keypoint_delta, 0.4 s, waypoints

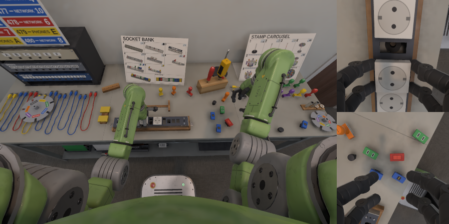R 351 574 371, 0 100 0, 42 0 -91, 38, tips 18 -27 146, 18 27 146, -18 27 147, -18 -27 146. L -143 731 356, 0 100 0, 2 0 -100, 44, tips 19 29 146, 18 -30 146, -18 -30 146, -18 29 146. Base. Camera 795, 0 87 49, 100 0 0

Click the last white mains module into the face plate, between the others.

R500500500498500504502500496t500500500i500500500m500500500r500500500 L500500500501501494501501506t500503500i500497500m500497500r500503500 B500500500
